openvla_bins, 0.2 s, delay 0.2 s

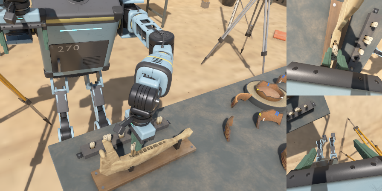R -383 -158 783, -11 77 62, -92 16 -36, 110. L -23 165 801, -11 77 63, -51 -59 63, 16. Camera 1571, 11 -77 -62

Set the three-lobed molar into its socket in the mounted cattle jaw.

128 128 128 128 128 128 255 126 130 129 128 128 128 0
